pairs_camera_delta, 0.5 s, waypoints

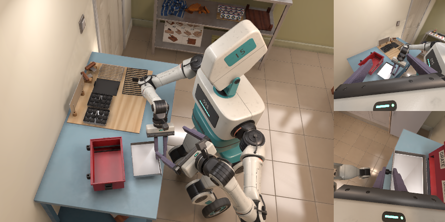R -29 220 1540, 2 92 38, -99 8 -15, 27. L 22 114 1156, -56 -29 78, 71 -65 27, 128. Base. Camera 1434, 8 -60 -80

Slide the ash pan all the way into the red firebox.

R: position x=+3 y=+21 z=+7 rotation rx=-0.5 ry=-0.5 rz=+0.3 grip=-27 | L: position x=+0 y=+0 z=+0 | base forward=+0 left=+0 turn_left=+0.0
